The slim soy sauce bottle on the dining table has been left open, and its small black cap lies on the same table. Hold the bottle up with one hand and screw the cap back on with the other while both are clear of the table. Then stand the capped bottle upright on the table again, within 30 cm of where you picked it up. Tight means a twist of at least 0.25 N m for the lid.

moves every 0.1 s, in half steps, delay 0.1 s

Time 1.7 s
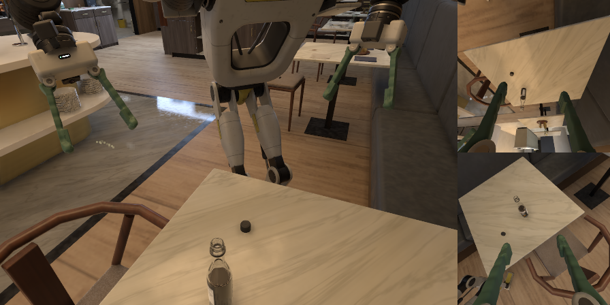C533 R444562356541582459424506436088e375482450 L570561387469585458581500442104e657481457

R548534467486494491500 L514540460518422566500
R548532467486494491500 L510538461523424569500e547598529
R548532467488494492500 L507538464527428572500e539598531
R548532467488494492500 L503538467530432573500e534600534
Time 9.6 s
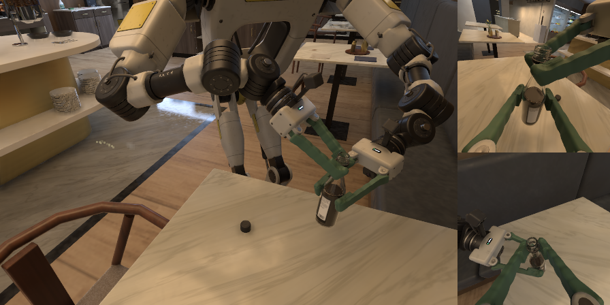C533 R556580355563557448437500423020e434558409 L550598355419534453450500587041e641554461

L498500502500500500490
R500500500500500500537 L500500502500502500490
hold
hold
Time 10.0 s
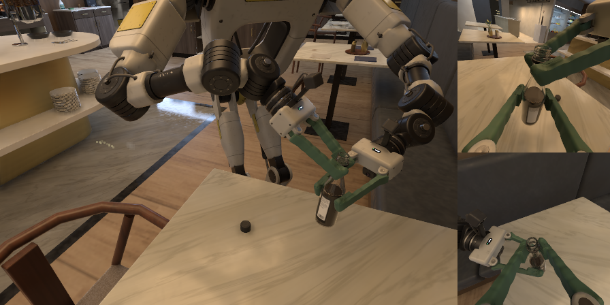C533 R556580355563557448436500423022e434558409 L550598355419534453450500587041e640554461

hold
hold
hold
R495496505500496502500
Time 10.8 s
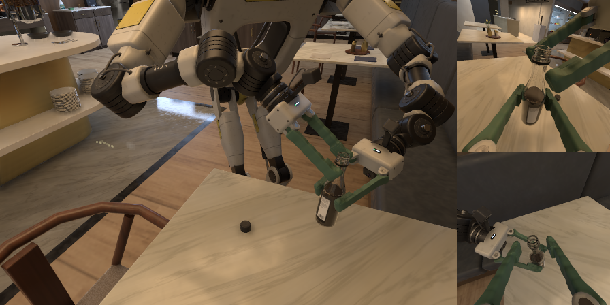C533 R553577359566563459448499415058e432549404 L550598355418534454451500587041e640553461

R438484537516444536500
R436494534512442536500
R435502530508442537500e514412460
R433518522504444538500e507400464
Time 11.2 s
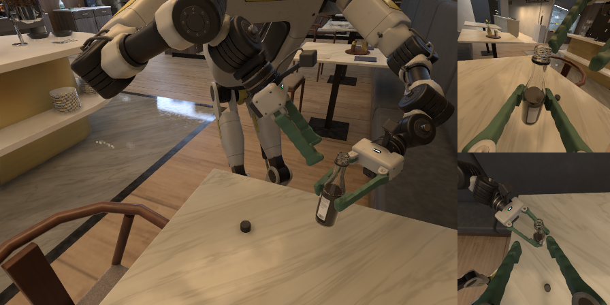C533 R540574366559581491487499401058e432532396 L550598355418534454451500587041e640554461

R430534515500446537500e508398470 L500498500
R426546509497446535500e512410477
R421566504493442536500e523430481
R420590500489440535500e526456486
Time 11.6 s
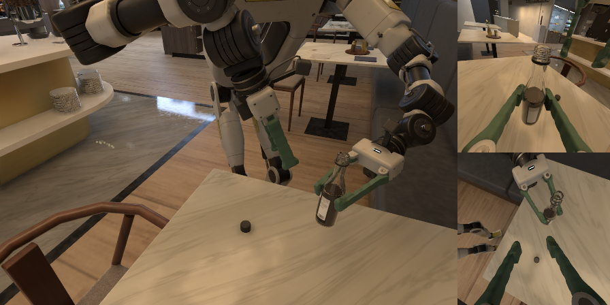C533 R524583369535593509527499404058e434514391 L550598355418534454451500587041e640553461

R432602498484444532500e530472488
R444604497481448528500e534492489
R459602498483454524500e535502491
R473594498483462518500e537496490
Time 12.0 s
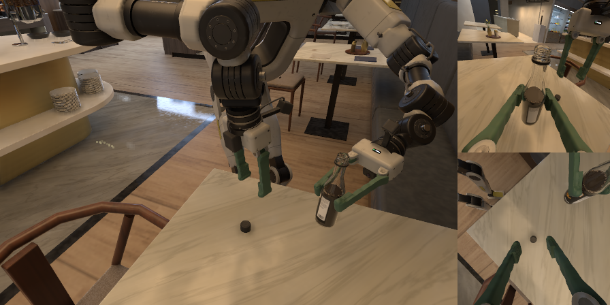C533 R511605369509599508564500423058e440511389 L550598355418534454451500587041e640553461

R487572497486474513500e531496493
R493546497489484508500e523502495
R498522500495492503500e510506498
R500508502
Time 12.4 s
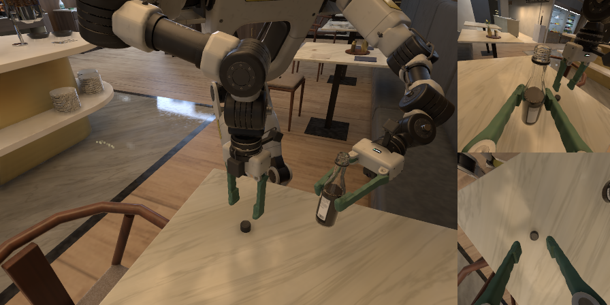C533 R508618368500600501577501436058e445511387 L550598355418534454451500587041e640554461

hold
hold
R500510500
R500524498
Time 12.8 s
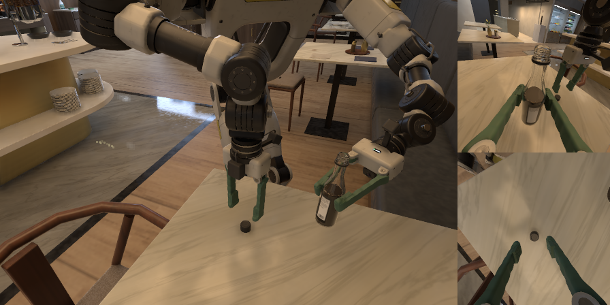C533 R508619368500600500577500436058e445512387 L550598355418534454451500587041e640554461

R500540498
R502548498
R502548500
R500540500
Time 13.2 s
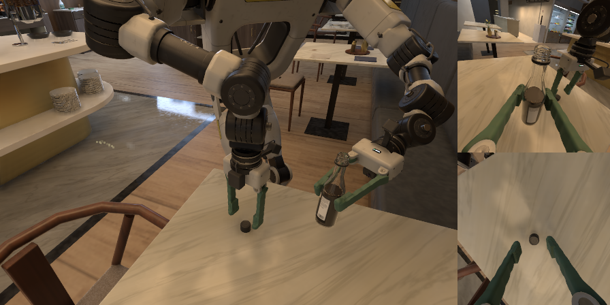C533 R508628368500600501577500436058e448518388 L550598355418534454451500587041e640554461

R500528500
R500518500
hold
hold
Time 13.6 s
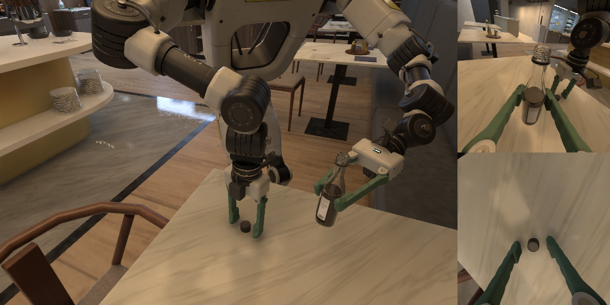C533 R508633368500600500577500436058e448520388 L550598355418534454451500587041e640554461

R500500500
hold
R500500500500500500460
R500500500500500500460
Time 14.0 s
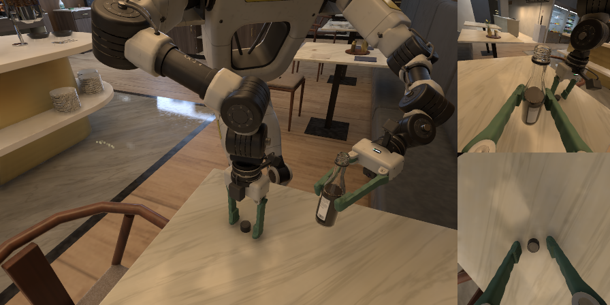C533 R508633368500600500577500436058e448520388 L550598355418534454451500587041e640554461

R500500500500500500460
R500500500500500500460
R500500502500500500460
R500500502500500500471
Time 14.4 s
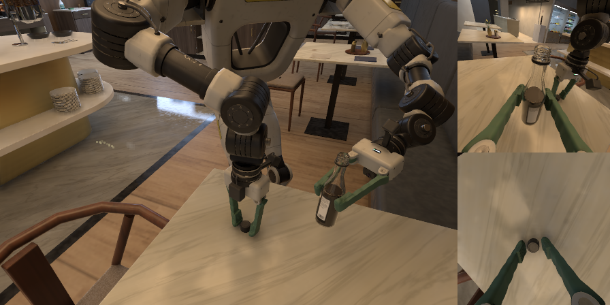C533 R508633368500600500577500436026e448520388 L550598355418534454451500587041e640554461

hold
hold
R500496500500498500500
R500482500500488500500 L498498500
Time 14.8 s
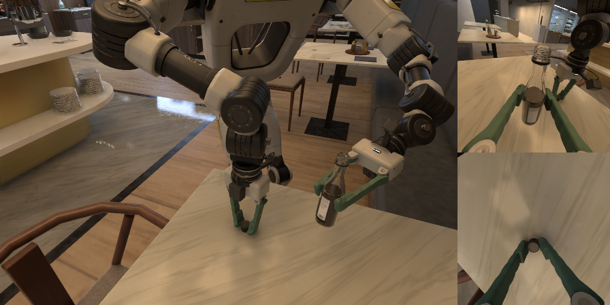C533 R508633368500600500577500436025e448520388 L550598355418534454451500587041e640554461

R500460500500472500500 L496498499
R502420500500446500500 L491498498500500498500
R505388497500424500500e492416493 L489500496
R511372494500412502500 L485498495
